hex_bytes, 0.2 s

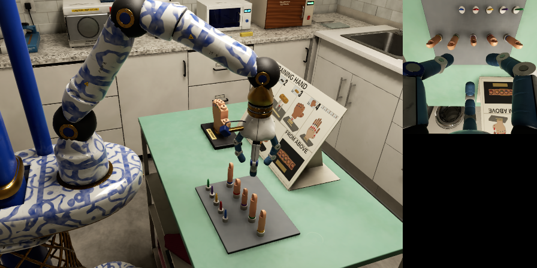R 143 544 755, 0 100 0, 19 0 98, 58, tips 0 -37 146, 32 19 147, -32 19 147. Base. Camera 715, 0 52 86, 100 -1 0

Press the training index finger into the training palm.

72A5BB882800800800975800800800800800800800800800800800800
